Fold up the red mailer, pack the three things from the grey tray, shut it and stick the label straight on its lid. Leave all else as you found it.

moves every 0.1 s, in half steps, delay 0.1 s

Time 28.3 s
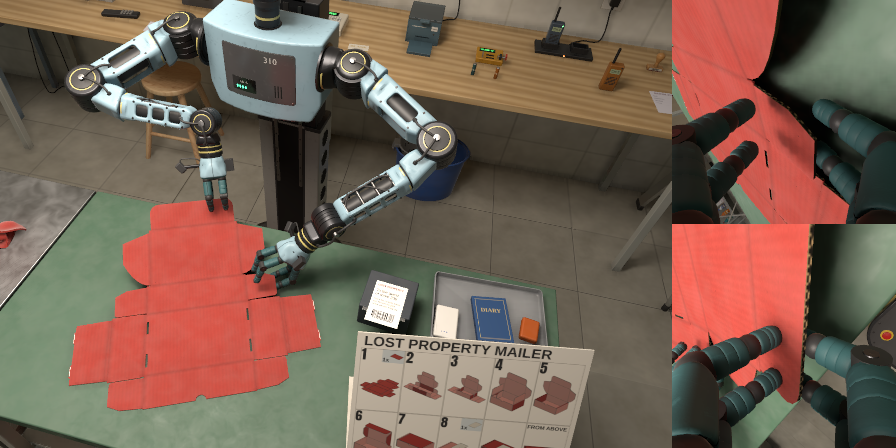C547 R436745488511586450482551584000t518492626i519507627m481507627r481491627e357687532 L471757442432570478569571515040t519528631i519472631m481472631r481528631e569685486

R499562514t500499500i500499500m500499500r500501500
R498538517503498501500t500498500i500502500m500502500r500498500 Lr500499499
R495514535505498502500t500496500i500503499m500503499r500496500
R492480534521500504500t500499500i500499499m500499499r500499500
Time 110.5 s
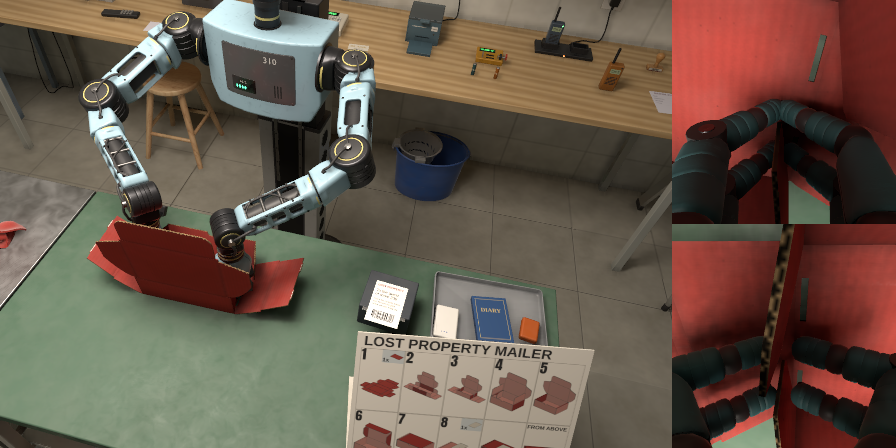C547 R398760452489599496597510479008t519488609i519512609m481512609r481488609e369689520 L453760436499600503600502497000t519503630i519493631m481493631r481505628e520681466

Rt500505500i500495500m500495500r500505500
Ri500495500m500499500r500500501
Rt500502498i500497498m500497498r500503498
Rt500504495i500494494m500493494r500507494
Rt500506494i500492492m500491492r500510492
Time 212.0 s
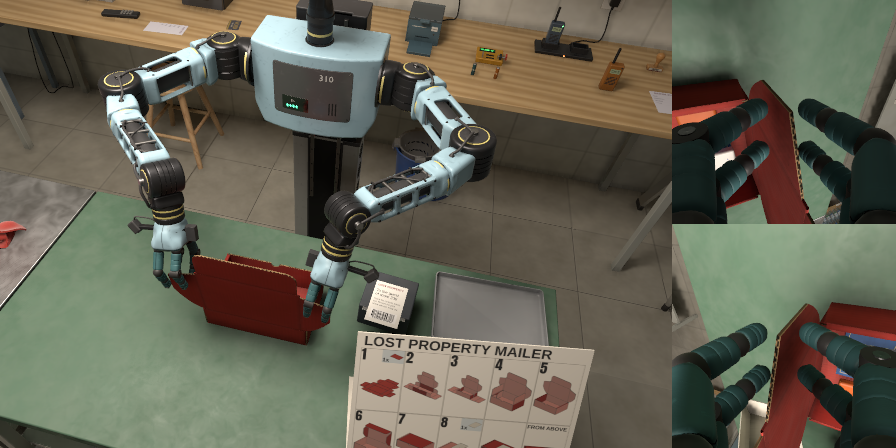C547 R431719412506592462521536591022t519480631i519519631m481519631r481481631e392669500 L504719395479593469480465409020t519517631i519481631m481480631r481519631e579664456

Rt500504500 Lm500505500r500495500
Rt500504500i500495500m500495500r500505500 Lt500494500i500506500m500505500r500495500
Rt500505500i500495500m500495500r500505500 Lt500494500i500506500m500505500r500495500
Ri500495500m500495500r500505500 Lt500494500i500506500m500505500r500495500
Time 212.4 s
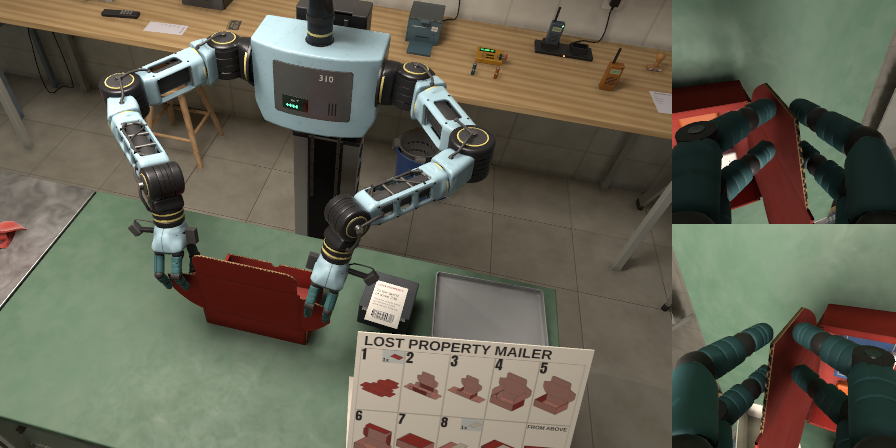C547 R431720412507593464521534592011t519486631i519513631m481513631r481487631e392669500 L504720395479593470479465409007t519510631i519487631m481486631r481514631e579665456

Rt500505500i500495500m500495500r500505500 Lt500495500i500506500m500505500r500495500
R501498502t500505500i500495500m500495500r500505500 Lt500499499i500501499m500505500r500494500
Rt500505500i500500499m500495500r500500499 Lm500505500r500500499
Rt500501500i500496499m500497499r500504499 Lt500497499i500504499m500501500r500498499
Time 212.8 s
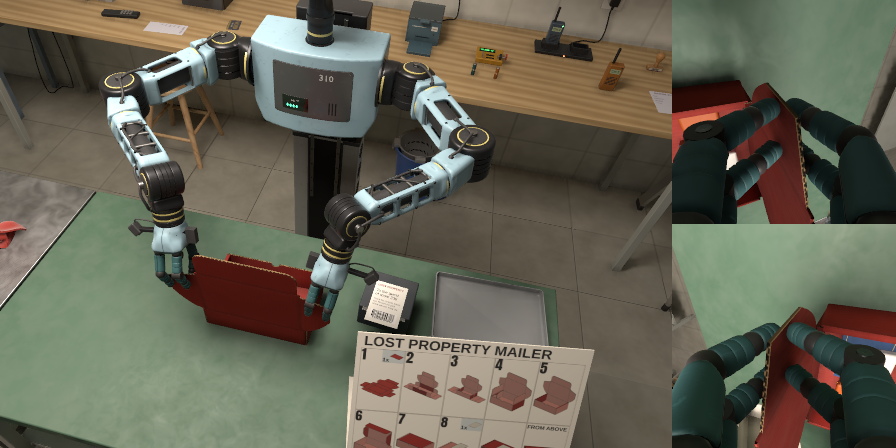C547 R431720412507593463521535592002t519491631i519510632m481508631r481490632e392669500 L504720395479593470479465409002t519508632i519489632m481491631r481510632e579665456

R503498501t500510495i500481491m500483491r500519491 Lt500487495i500519492m500514493r500484492
Rt500519489i500468481m500471481r500532481 Lt500479489i500531482m500526483r500470482
Rt500523484i500464473m500465473r500537473 Lt500474483i500538472m500534474r500463473
Rt500523485i500466474m500466474 Li500537473m500533475r500465474
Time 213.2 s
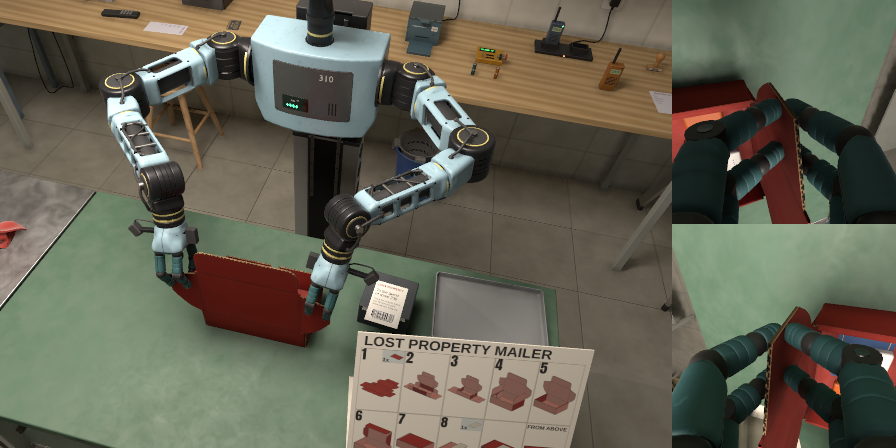C547 R431720412507593464521534592000t519493630i519507631m481506630r481493631e392669500 L504720395479593470479466408000t519505631i519492631m481494630r481507631e579665456

Rt500522486i500466475r500535474 Lr500466475
Rm500467475
hold
R504498505503512501500 L499498507502486499500
R507498510509534500500 L498498512509464496500
R512498517515556500500 L497498519515444495500
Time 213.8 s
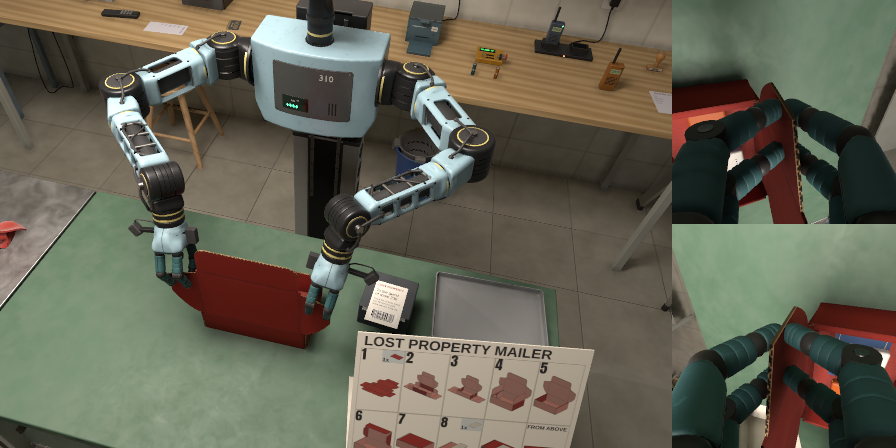C547 R431720412506593464522534591000t519493630i519507630m481506630r481493631e392669500 L504720395480593470480466408000t519505631i519492631m481494630r481507630e578665456

R515498520521568498500 L496498521519432494500
R518498521522574495500 L494500527520426496500
R520498522518574490500 L493498529520424500500
R521498524516574487500 L492498532519424505500e467492495
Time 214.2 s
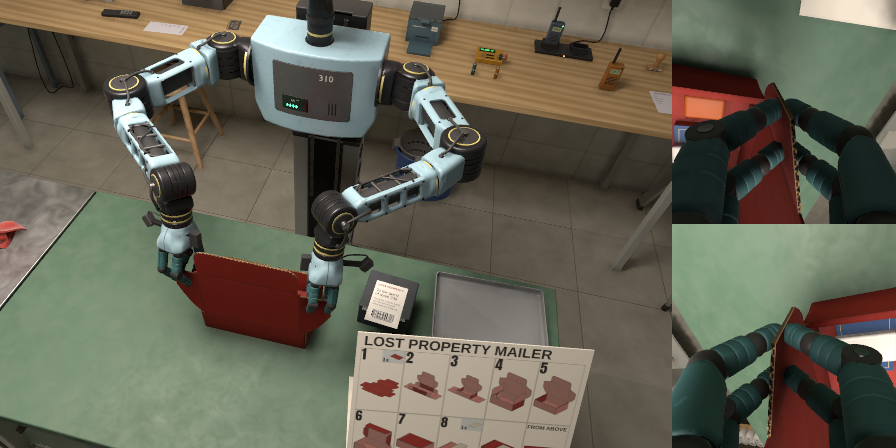C547 R433720414497596473552525582000t519493630i519506630m481506630r481493631e396668496 L504721398492596474512475404000t519505631i519492631m481494630r481507630e573664455

R521498524513576486500e519498483 L492498532518426507500
R524498525512576482500e514500487 L490500533518426512500
R525500522506576480500e507502495 L489500531513426516500
R525502522501574478500e497506503 L489502529511426519500
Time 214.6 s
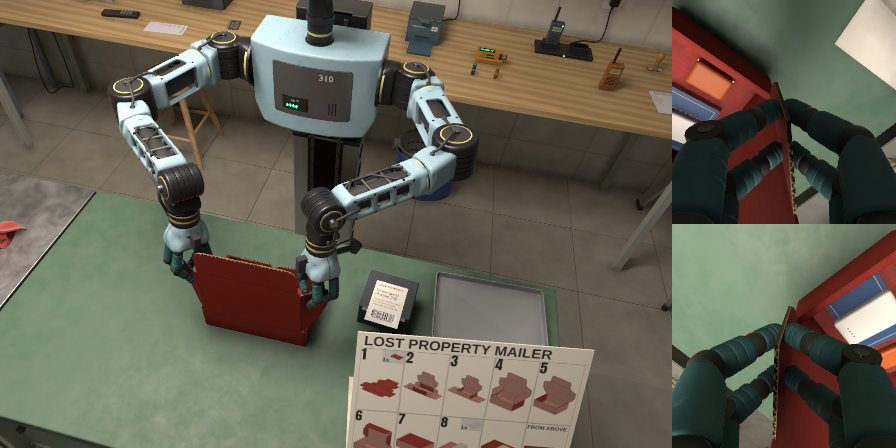C547 R436720418496598482583514555000t519494630i519506630m481506630r481493631e399668494 L503720403497598482551486415000t519505630i519492631m481494630r481507630e569662454

R525502522499574477500 L489502529510426522500
R525504522494572476500 L489504529507426525500
R526504519489570474500 L489506529501428528500
R526506519483570475500 L489506529496430530500
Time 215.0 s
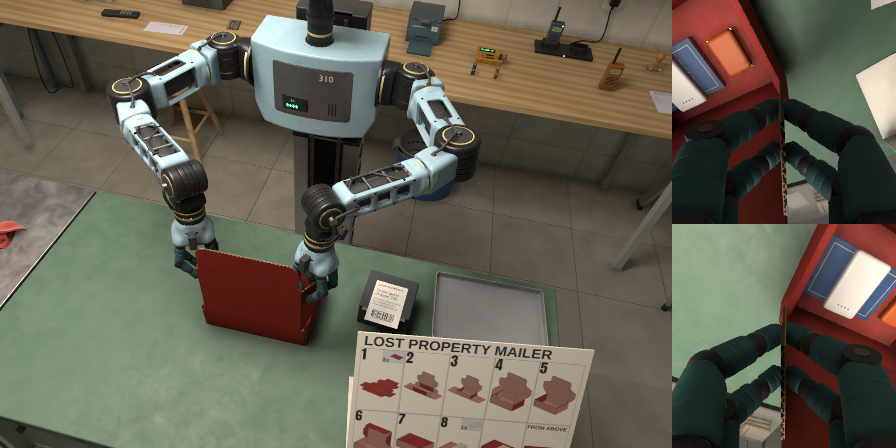C547 R440721421501598483599502516000t519494629i519506630m481506630r481494630e397669495 L500721407492599485582498443000t519504630i519492631m481493630r481506630e571663454

R526506519481568476500 L487508530492432532500t500477486i500537473m500534475r500468477
R522512525472558480500t500520488r500532476 L493512534483442531500
R519520538459538485500 L500522541470462531500
R516522541457518492500 L506522543465482526500i500537472m500535474r500470478
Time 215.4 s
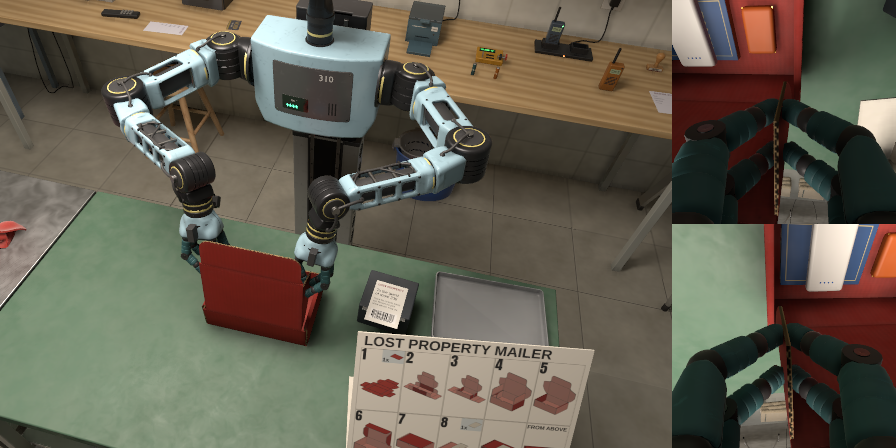C547 R444722424505595471597488479000t519495629i519507631m481507631r481495630e393672499 L498722411483595476597511478000t519504630i519492631m481492631r481505629e577665456

R509516531470506496500 L507516532475494517500
Rm500464473r500530478
L502504504
hold
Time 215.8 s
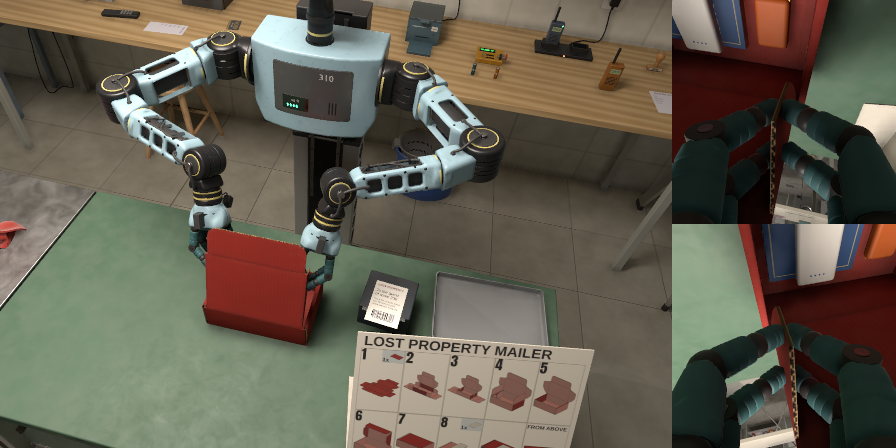C547 R446724428505588453595480474000t518495629i519507631m481508631r481495629e387675506 L498725417476588460597519483000t519504630i519492631m481492631r481504629e585667459

hold
R500510511487498499500 L506510508490502507500m500536473r500471480
R502518519473496499500e479508533 L509518516478506514500
R503526527463494496500e471518549 L512526523469510520500
R506528528461494495500 L510528524466510521500
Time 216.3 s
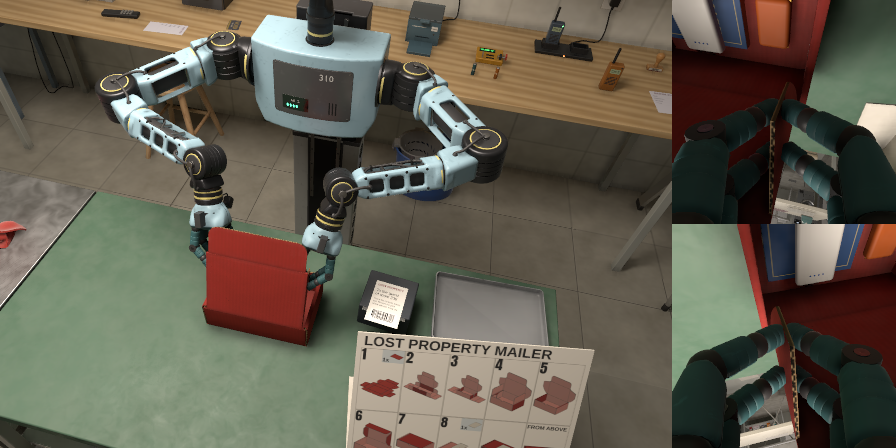C547 R446725429506585448595479477000t518495629i519507631m481508631r481496629e385676509 L499726417473585456596521481000t519504630i519492631m481492631r481504629e587669460

R505528526461492495500 L510530524468512522500
R502530525461490495500t500519489i500465474m500463472r500529479 L509530520468512522500
R501530523461488495500 L511530519468512522500t500478487m500537472r500472481
R501530523461486495500 L511532519468514522500
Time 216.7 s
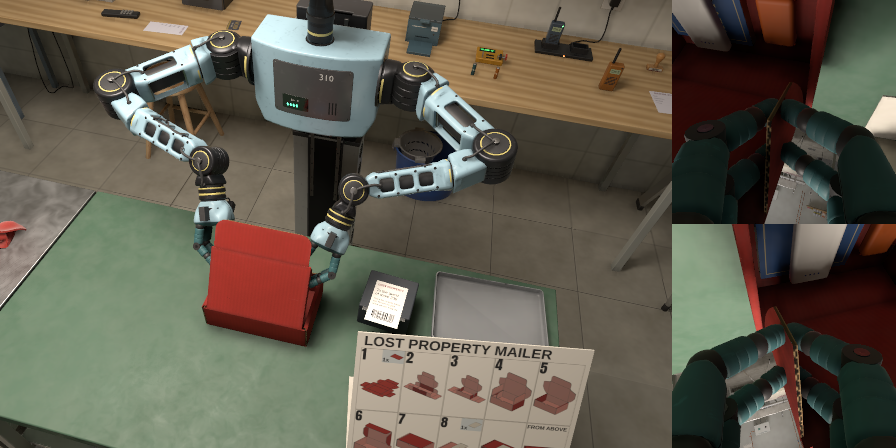C547 R447730433511572431595473486000t518495629i519507631m481508631r481496629e381680517 L500730421460572443592527470000t519504630i519491632m481491631r481504629e595674465

R501536523456484495500 L511536519465516524500
R501540523455482496500 L511540519460518524500
R501538522459486500500t500518490i500465473m500462470r500528480 L511540519463514520500t500479487i500538471m500538470r500474481
R502532519467490504500 L507532517469510513500
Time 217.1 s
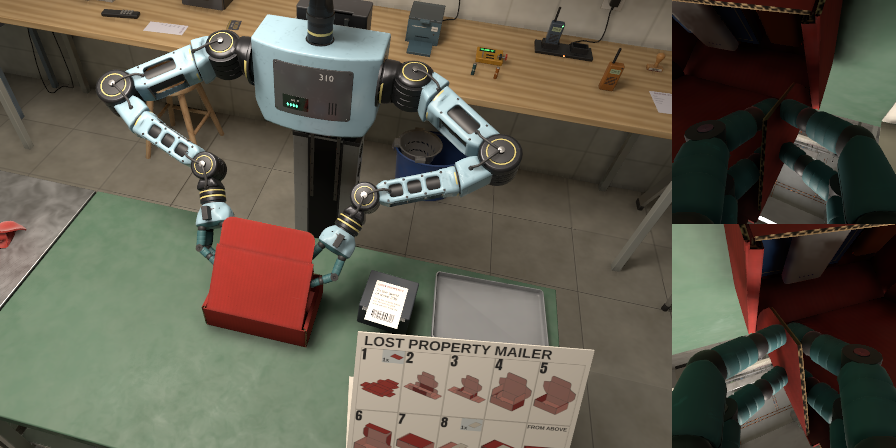C547 R447735436519554418595469501000t518495628i519507631m481509632r481496629e378686526 L501735423447554435585531457000t519503630i519491632m481491632r481503629e602682471

R502520514479496502500 L506520513e506524515
Ri500464472r500527481 L503510507489502505500t500479488r500475483e502510506
hold
R501500502 L503502501499500503500
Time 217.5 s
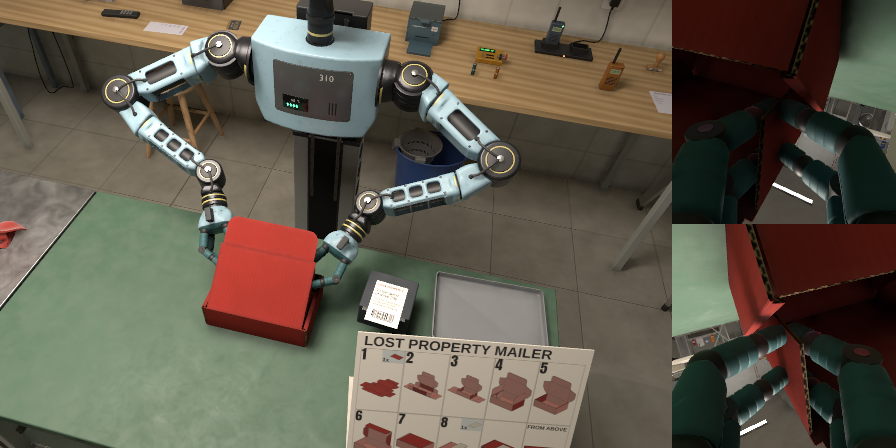C547 R447739438521542412595471509000t518495628i519507631m481509632r481497629e378691531 L501739425442542430582528450000t519503629i519491632m481490632r481503629e603687475

L503500501
Lt500480489m500539469r500475484
Rt500509496i500480488m500478487r500514492 Lt500489495i500522488m500523487r500487493
Rt500499500i500499500m500499500r500499500 Lt500499500i500499500m500499500r500500499
Rt500498500i500502500m500502500r500498500 Lt500502500i500498500m500498500r500502500
Rt500496500i500504500m500503500r500496500 Lt500504500i500497499m500497499r500504500
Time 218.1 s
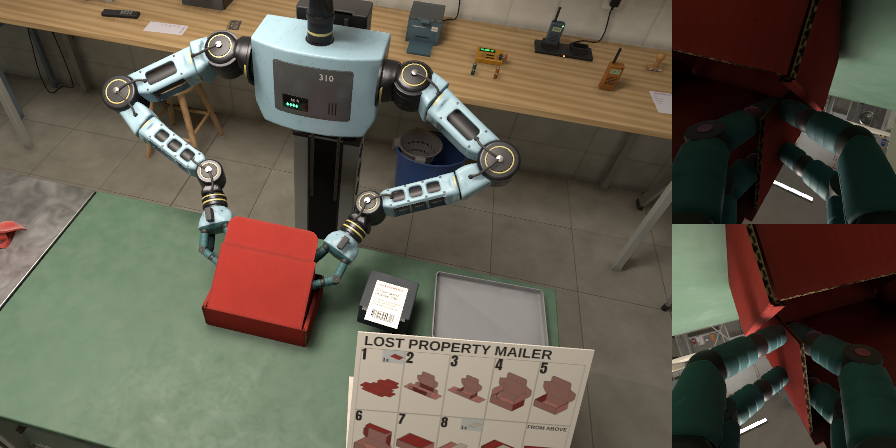C547 R447739438521542412595471509000t518495629i519509631m481510632r481496629e379691531 L501739425442542430582528450000t519504630i519489632m481489632r481503629e603687475

Rt500491501i500509499m500508499r500490501 Lt500512500i500492499m500492499r500512501
Rt500488502i500509499m500509498r500487501 Lt500514501i500493499m500492499r500513502
Ri500506500m500505499r500490502 Li500495499m500496499
Rt500497501i500502500 Li500499499
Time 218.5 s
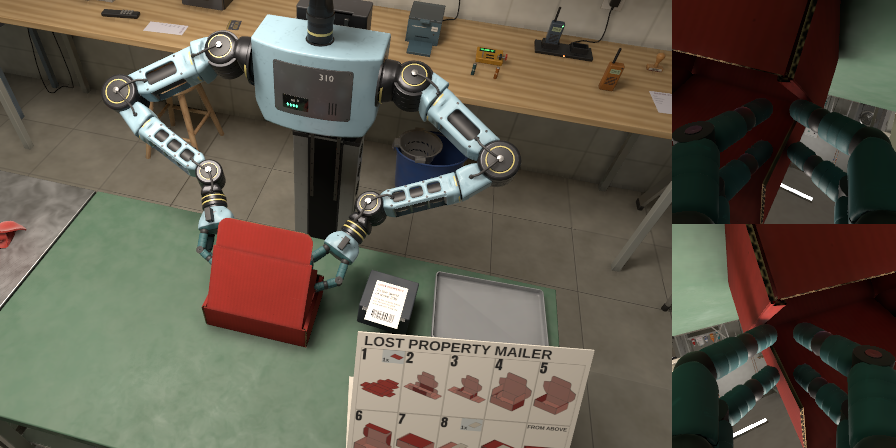C547 R447739438521541412595471509014t518485630i519516631m481517631r481487630e379691531 L502739425442541430581529450015t519514630i519483632m481482632r481513630e604687475

R497492512t500496501i500503500m500502500r500496501 L508494508t500508501i500497500m500499500r500505501
R490482528502500499500t501496501 L519482518502502499500t500506501
R487468545504500498500 L531468530506502498500t500502500i500498500
R485458557508500499500t500499500 L540456542508502499500t500498500m500499500r500502500
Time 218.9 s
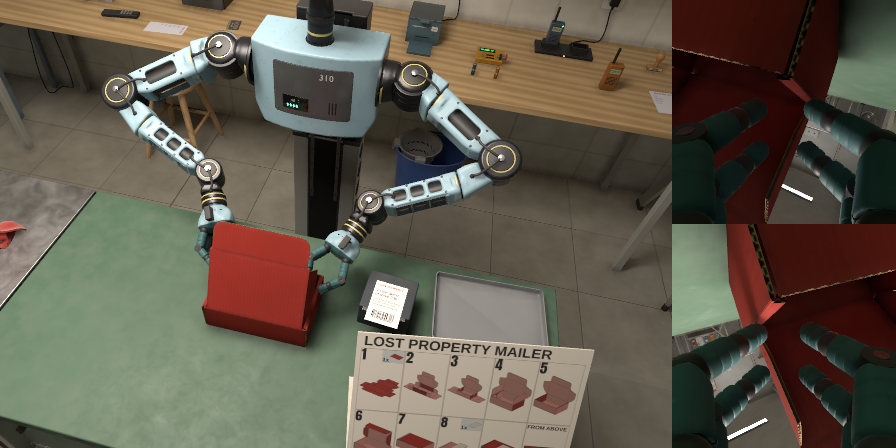C547 R447738439522542412595470509024t518480631i519520631m481520631r481480631e378690532 L502738426442542430581529449027t519523631i519480631m481480631r481519631e605686476

R466460558508500499500r500499500 L557458532507500497500
R436470554 L585466509506502498500
R415486541509498496500 L595468487505508487500t500502500i500497500m500497500r500503500
R413498525519494489500 L584454479505518472500
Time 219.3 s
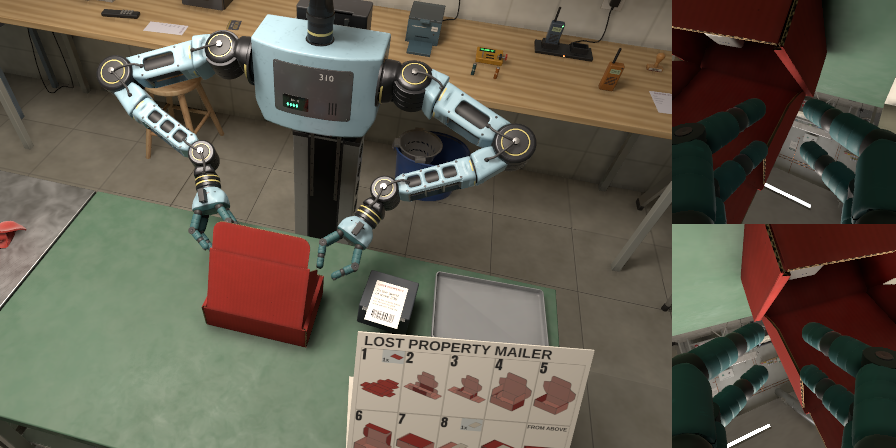C547 R441732448522545413595469508026t518479631i519521631m481521631r481479631e374683542 L511732431442545433581530450026t519521631i519479631m481479631r481521631e613680484

R427504508531490482500 L557438482506528458500t500504500i500496500m500495500r500504500
R450506491538488477500 L529430485507534451500t500503500i500497500m500497500r500503500
R473506479541488474500 L506430493509538450500t500503500i500497500m500497500r500503500
R491508469546486469500 L495430498509540446500t500503500i500496500m500497500r500504500
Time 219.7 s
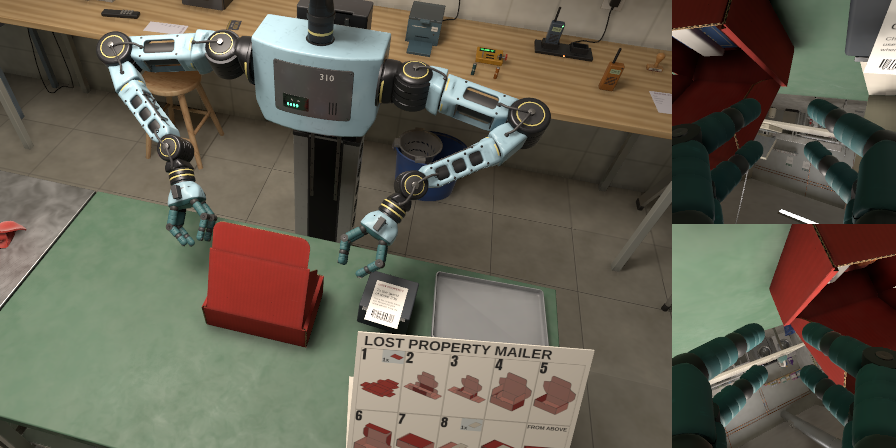C547 R429733451529556422592462507026t518479631i519521631m481521631r481479631e373675552 L523724428445559441579516441033t519525631i519475631m481475631r481525631e619672494

R502510464551484467500t500502500i500498500m500498500r500502500 L487426501510544441500t500503500m500497500
R508512464554482464500t500504499i500494498m500494498r500507498 L481420506505546437500t500504500i500496500m500496500r500504500
R512512462554480464500t500502500i500498500m500499500r500502500 L471416508503548436500i500497500r500503500e439446413
R514512461554480464500t500505499i500492498m500492498r500508498 L457416512495550437500t500505500i500495500m500495500r500505500e424436411
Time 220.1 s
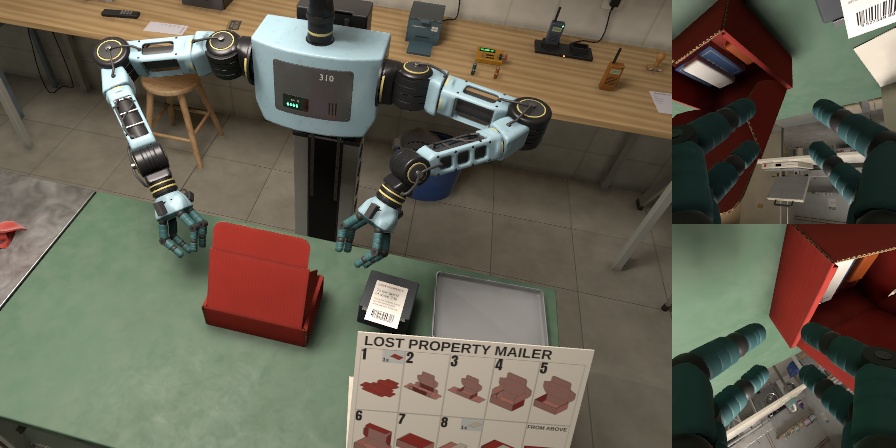C547 R428735445544569442584446500022t518480631i519519631m481519631r481481631e373675544 L522713427454577456566497425041t519529631i519471631m481472631r481528631e615667486

R514512461555480465500t500500501i500501501m500501501r500498501 L445416515487552440500t500503500
R511512465551482467500m500502501e531520395 L430416519480552443500t500505500i500495500m500494500r500505500
R510510472545484472500i500504501 L421418523475552448500t500503500m500496500
R507506482529490481500t500499500 L407426527470552452500t500504500i500495500m500495500r500505500
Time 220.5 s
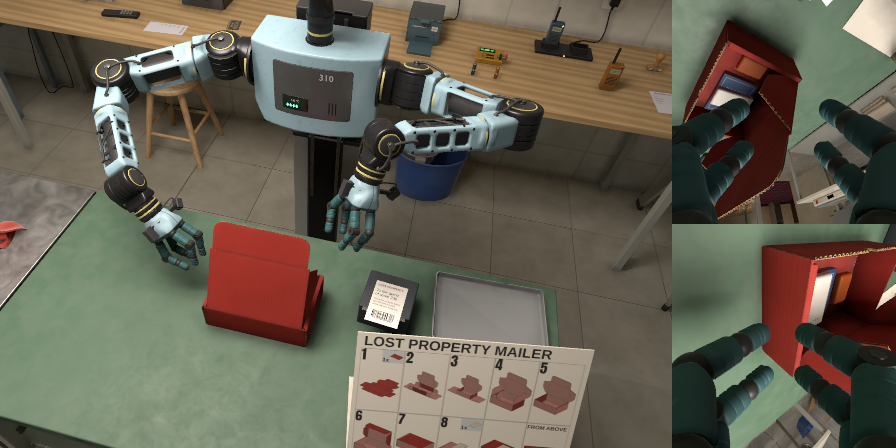C547 R430738439563572471573432490018t518482631i519517631m481517631r481483631e377679527 L514700429471588463537475411050t519533631i519467631m481467631r481533631e603657472

R505502491 L395434528467548458500t500503500
L384452528465540465500
R501498502502500499500 L376470530465532474500i500499500r500501500e365446469
L372488527466524482500e362456479
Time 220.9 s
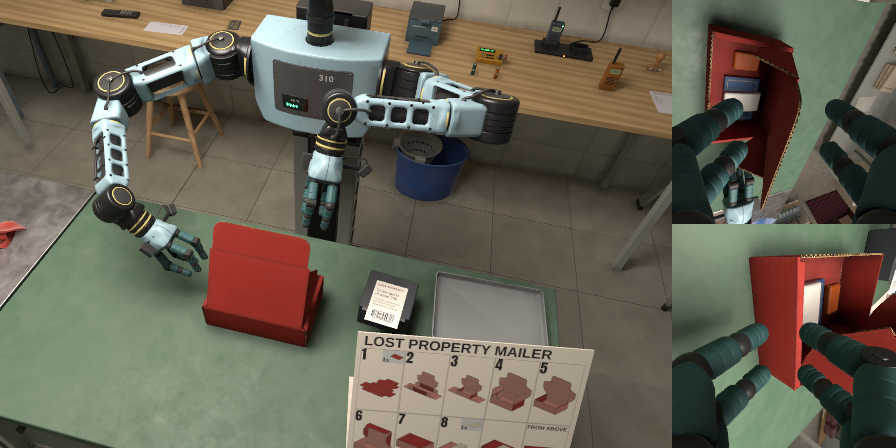C547 R431739437570569483567428484021t518481631i519519631m481518631r481481631e380680519 L498689433483587454503454411058t519537631i519463631m481463631r481537631e584646462

R501500502 L371496525466520486500e361464490
L383500522468516492500
L398502522473514492500
L433502516481508497500
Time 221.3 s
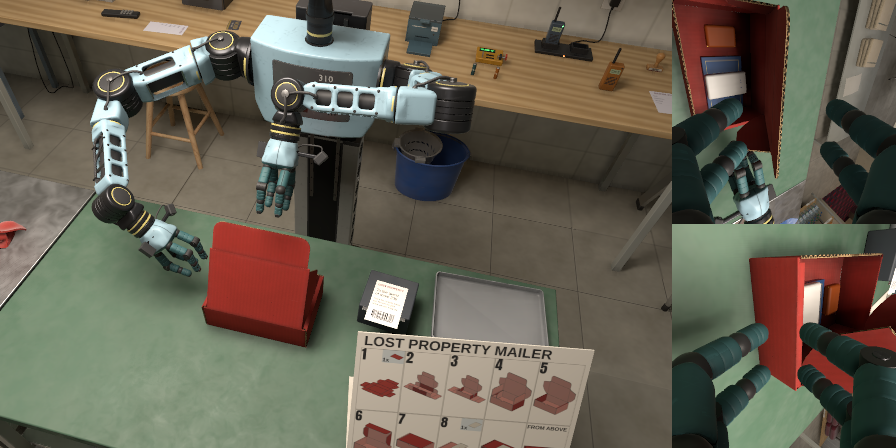C547 R431739437570569483567428484021t518481631i519519631m481518631r481481631e380681519 L477687436486579441486439422059t519538631i519462631m481462631r481538631e561639459

L465502509
L490500502494502502500
hold
hold
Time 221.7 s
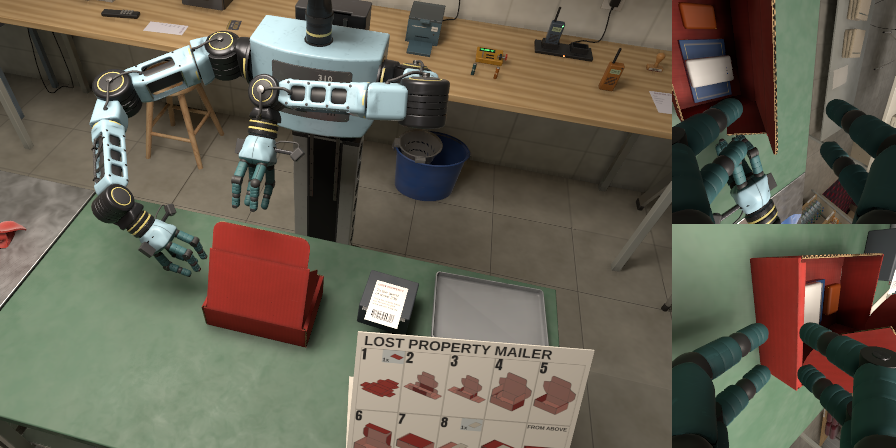C547 R431739437570569483567428484021t518481631i519519631m481518631r481481631e380681519 L468687437485575435482433427059t519538631i519462631m481462631r481538631e551638460

hold
R524508520 L499518492506500499500t500495500i500505500m500505500r500495500
R547516534 L494536481512500497500t500489500i500511500m500511500r500489500
R558526538500498500500 L492556471512498497500t500488500i500512500m500512500r500488500
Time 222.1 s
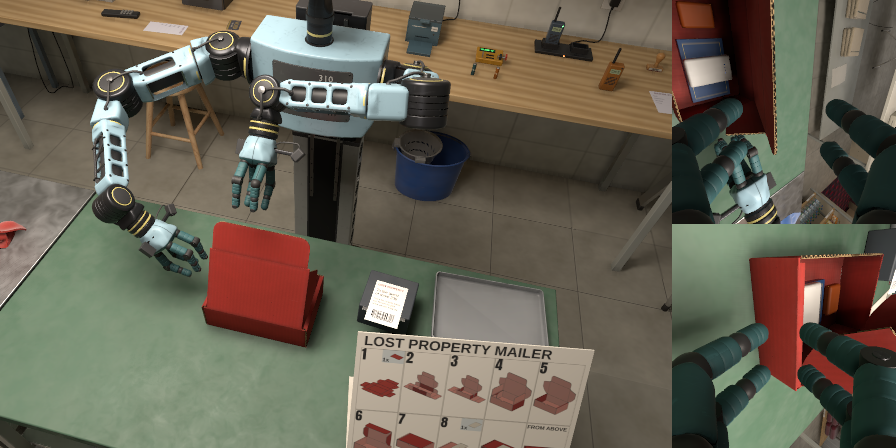C547 R431739437570569483567428484021t518481631i519519631m481518631r481481631e380681520 L468688437485575435482433428057t519537631i519463631m481463631r481537631e551638460

R552530530 L492560466510500498500t500488500i500512500m500512500r500488500
R534530518 L496554471t500488500i500512500m500512500r500488500
R519530509 L497542477t500495500i500506500m500506500r500495500
R510528502 L501526487t500495500i500506500m500506500r500495500
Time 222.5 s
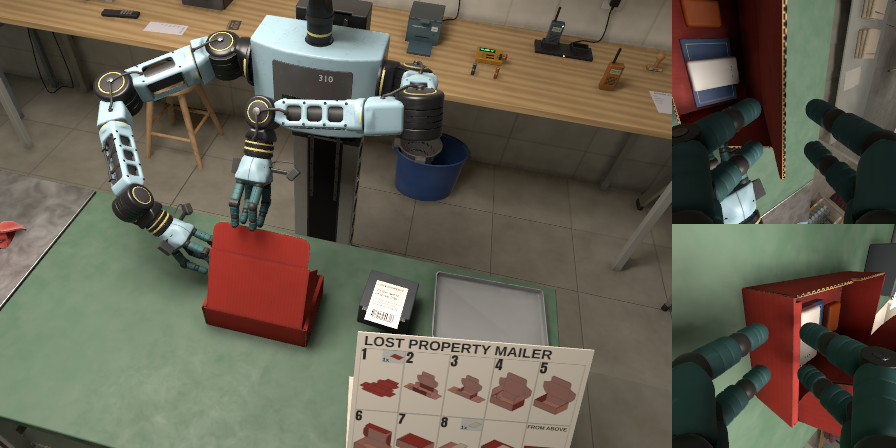C547 R439744442570569484568428484021t518481631i519519631m481518631r481481631e379682521 L466697432486579440482439423027t519521631i519477631m481477631r481523631e549644458

R505528502 L499514494t500495500i500506500m500506500r500494500
R503520503 L502506499t500495500
Lt500495500i500506500m500506500r500494500
Ri500498500 Lt500495500i500506500m500506500r500494500
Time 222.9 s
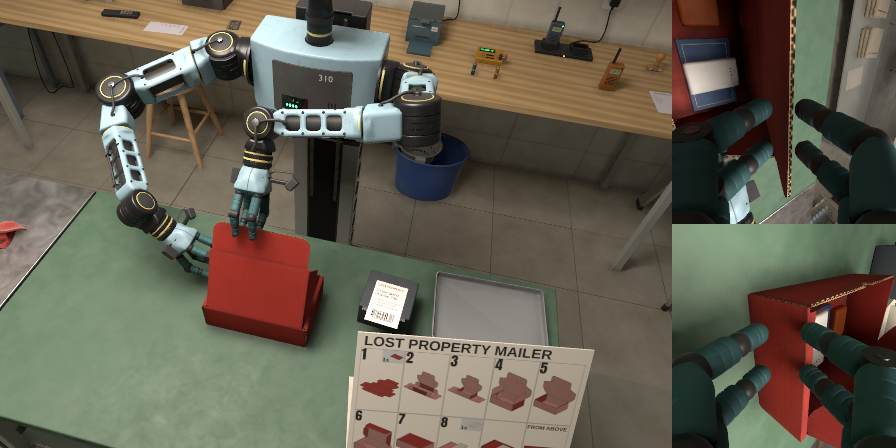C547 R440748443571569483567427484023t518481631i519521631m481521631r481481631e380684521 L466701430486579440482439423014t519515631i519484631m481484631r481516631e549646457

Lt500495500i500506500m500506500r500494500
Ri500496500m500496500 Lt500495500i500506500m500506500r500494500
Lt500500499i500506500m500506500r500494500
Ri500495499m500494499 Lt500498499i500502499m500502499r500498499
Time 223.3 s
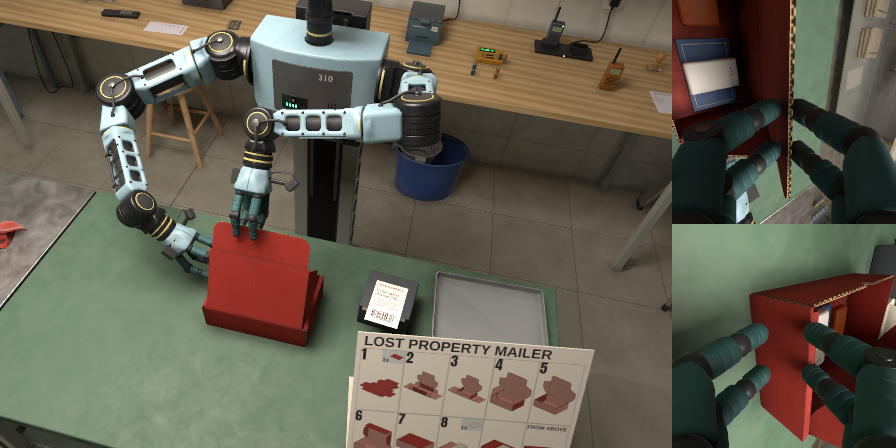C547 R440748443571568483567427484025t518481631i519522632m481522632r481481631e380685521 L466701430486579440482439423002t519509631i519491631m481491631r481510632e549646457

Ri500494499 Lt500489495i500515492m500514492r500485492
Ri500493499m500493499 Lt500480489i500527482m500527482r500472481
R505510502 Lt500475485i500534474m500534475r500464474
R507516501i500493499m500493499 Lt500477486r500466475
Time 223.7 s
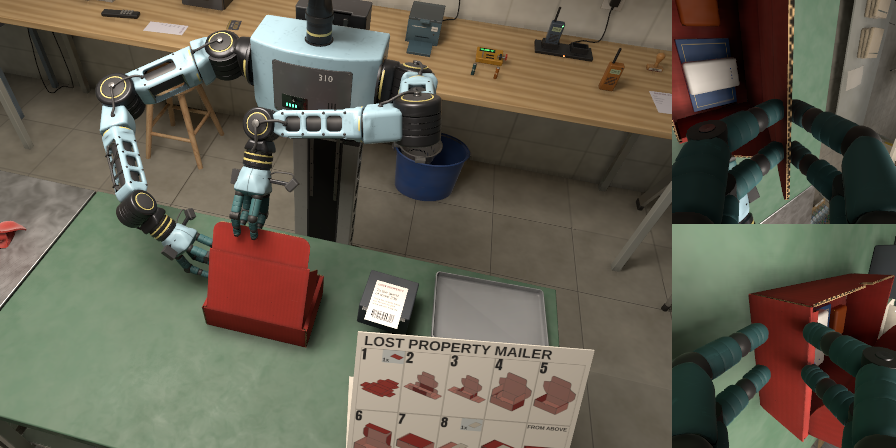C547 R440748443571568483566427485024t518481631i519521632m481521632r481481631e380685521 L466701430486579440482439423000t519507630i519494630m481494630r481507630e549646457

R509524500i500492499m500492499 L503500503496500502500i500533475m500532476
Ri500492498m500492498 L508510514480500504500
R509524500i500491498m500491498 L509522526463500510500e485490506
Ri500490498m500490498e504498489 L513536536449500513500
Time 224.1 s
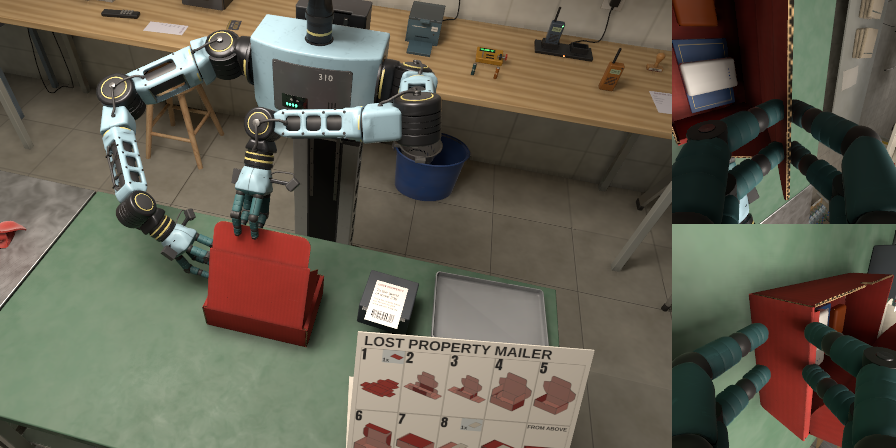C547 R440748443572567483566426485025t518481631i519523632m481523632r481481631e380685521 L466702431485576436482434427000t519507630i519494630m481495630r481507630e549646457

Ri500488498m500488497 L512548538443500514500
L512558534441500515500
Ri500487498m500487497 L510564524441500515500
Rm500487497 L508568514444500516500
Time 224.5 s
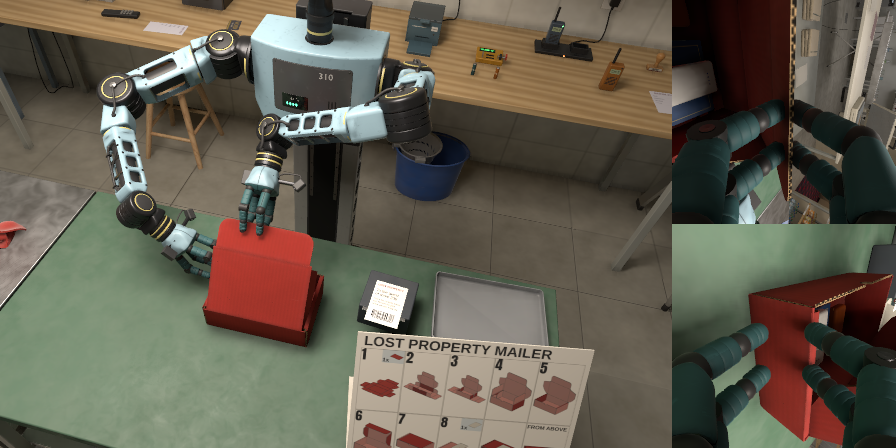C547 R440748443572567483565426485025t518481631i519523631m481522632r481481631e380685520 L467708437481550416488414451000t519507630i519495630m481495629r481508631e543646458

Ri500486497m500486497 L505570507445500515500
Ri500485497 L501572497449500513500
Rm500486497 L498568490456500510500
Ri500485496m500485496 L496550486470500506500
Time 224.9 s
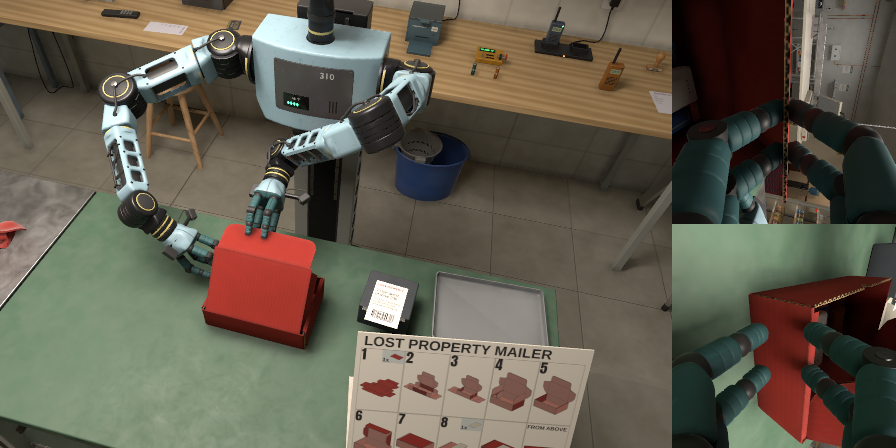C547 R440748443572567482566426485025t518481631i519522632m481522631r481481631e381685520 L469717440478520405495402481000t519508630i519495630m481495629r481508630e530654460

Ri500484496 Li500533475m500532476
Ri500483496m500484496 Li500534473m500533474
Ri500483495m500484496 L499508492502500499500
Ri500482495m500483496
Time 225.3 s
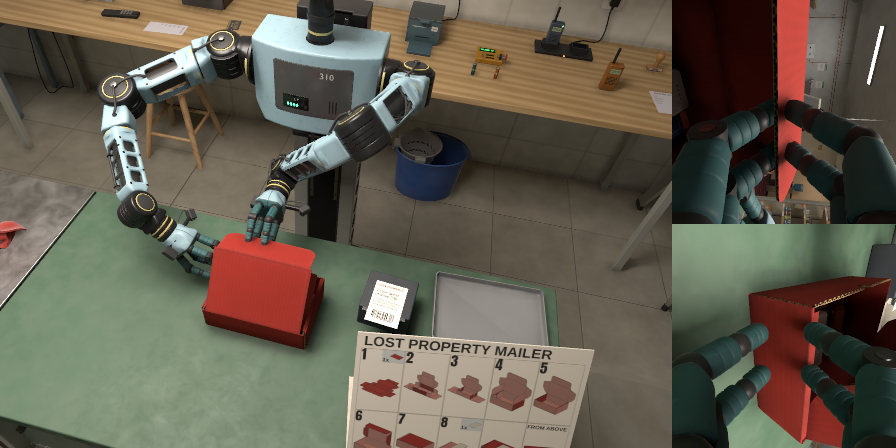C547 R440748443572567482565426485024t518481631i519522632m481521631r481481631e380685520 L468720440477509403498400491000t519507629i519494631m481494630r481507630e524660461

hold
Ri500481495
Ri500481494m500483495 Lm500534473r500467477
Ri500481494m500482495
hold
Ri500480494 L498510490500500500500
Ri500480493 L500520485494504501500t500479488i500535472e499518498
Rm500482495 L498530481494504501500t500489495i500520489m500520489r500482491e506534493
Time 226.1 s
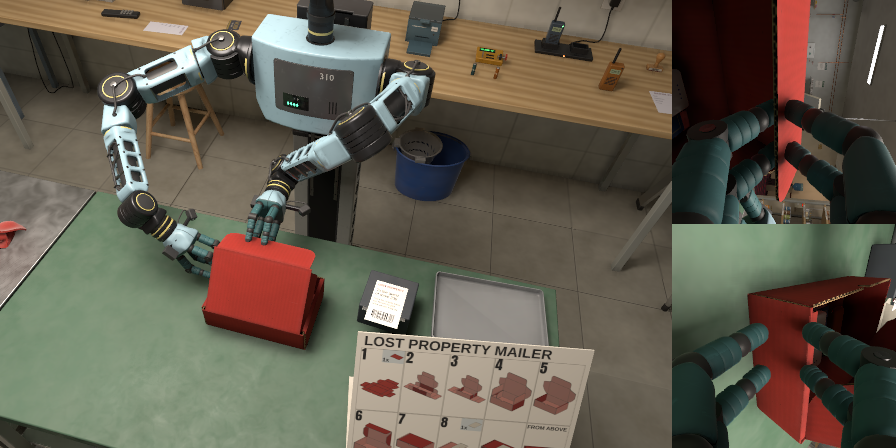C547 R441748443572567482565426485023t518481631i519521632m481520631r481481631e380685520 L468720440477509403498400491000t519507629i519494631m481494630r481507630e524661461

Ri500480493 L497540477t500499500i500499500m500501500r500499500e514544487
Ri500479493 L496546476509502496500t500502500i500498500m500498500r500502500e524538485
Rm500481494 L497550477521500493500t500504500i500497499m500497499r500504500
Ri500479492 L497550477533500490500t500501500i500502499m500502498r500500499
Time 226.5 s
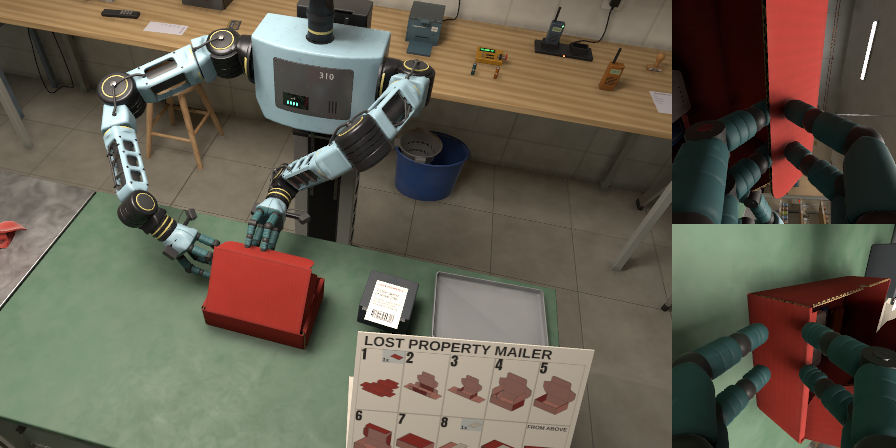C547 R441748443572567482565426485023t518481631i519520632m481520631r481481631e381684520 L468725438475506403498400495002t519508630i519490632m481490632r481509630e525666460

L497544477543500488500t500499499i500502498m500502498r500499499
Ri500479492 L498534479541500489500t500509499i500490498m500490498r500508499
Ri500479492 Lt500513500r500511499
Lt500510501i500489500m500489500r500512500
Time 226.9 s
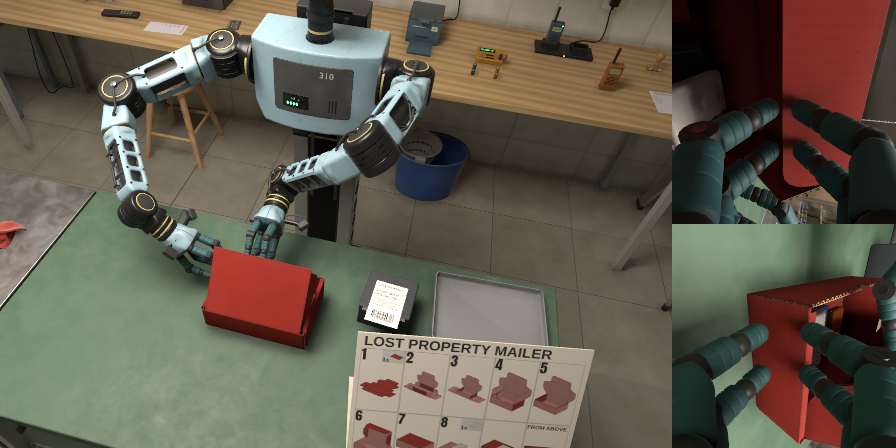C547 R441748442572567482565426485023t518481631i519520631m481519631r481481631e380684520 L467732435475525406493403476012t519515630i519487631m481487631r481516631e529667458

Lt500503501r500507500
Ri500479492 Lr500502500
Ri500478492m500481494 Lr500498500
Lt500498500
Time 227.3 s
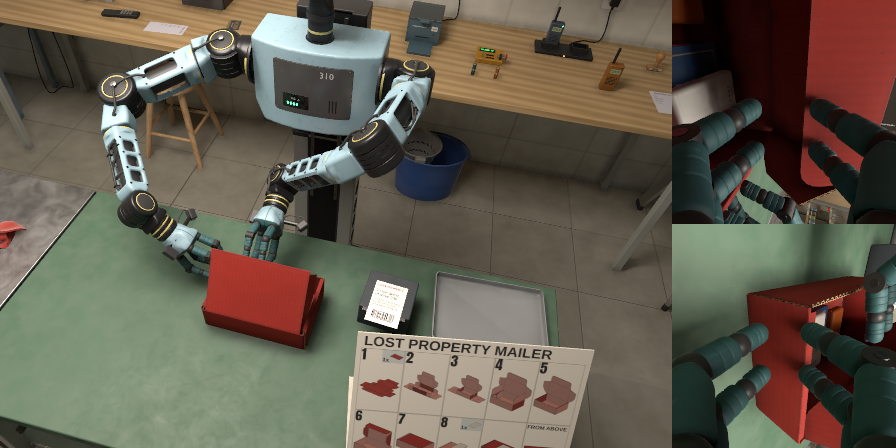C547 R441748442572567482565426485022t518481631i519520631m481519631r481481631e380684520 L468733435476530408492405471033t519526631i519476631m481476631r481526630e531666457

hold
L500502496504500500500t500497500r500498500
L502492506515500495500
L505478517527500493500t500499500i500498500m500498500r500501500
L508468525539500490500r500502501
L509462526545500487500t500503500i500496500m500496500r500504501
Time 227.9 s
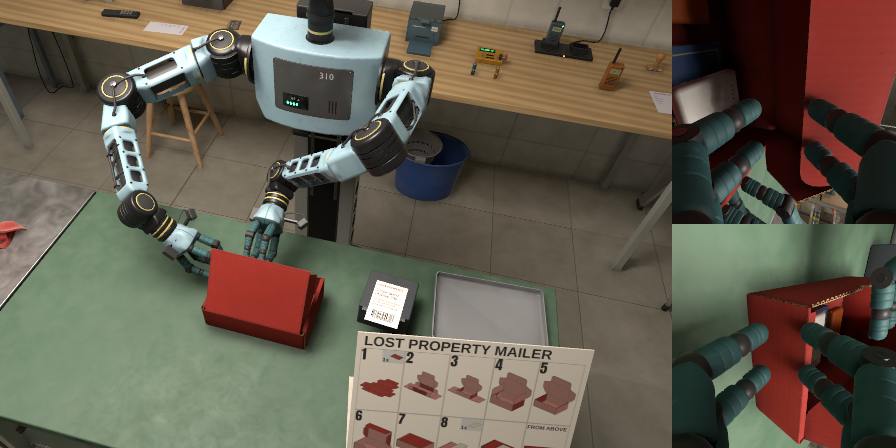C547 R441748442572567482565426485022t518481631i519520631m481519631r481481631e380684520 L468732436477536410490407465032t519524631i519476631m481476631r481524630e533664457

Ri500477492 L508460523548500486500t500503500
L507458521548500486500t500505500i500496500m500496500r500504500
Ri500477491 L505456515549500487500t500504500
Rm500481495 L503454512549500487500r500502500
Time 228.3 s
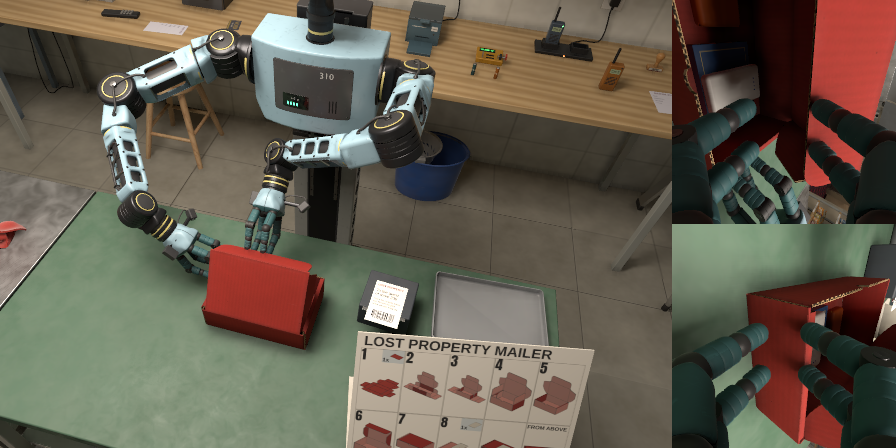C547 R441748442572567482565426485022t518481631i519520631m481519631r481481631e380684520 L469726441480559422484419443040t519528631i519472631m481472631r481528631e541657455

L501452508547500488500t500501500
L499450503545500487500r500501500
L499450498541500489500
L498454494537500490500r500499500
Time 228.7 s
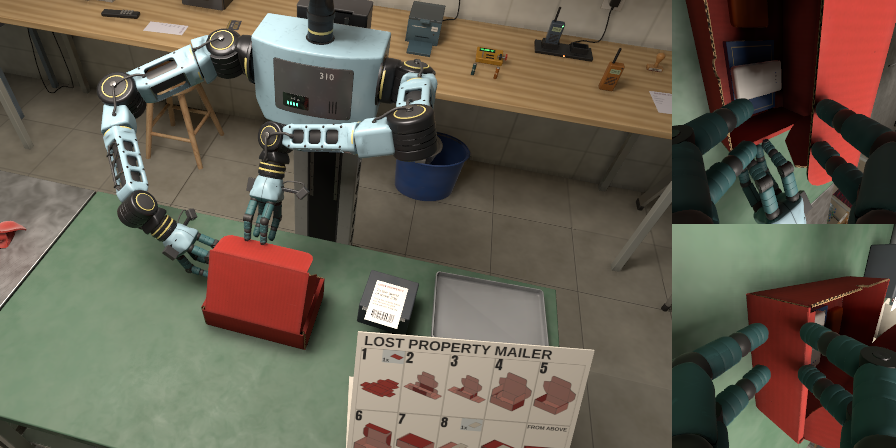C547 R441748442572567482565426485022t518481631i519519631m481519631r481481631e380684520 L470719444485578440480438424044t519531631i519470631m481470631r481531631e548653455

Ri500477491 L499468494528500494500r500499500
hold
hold
hold
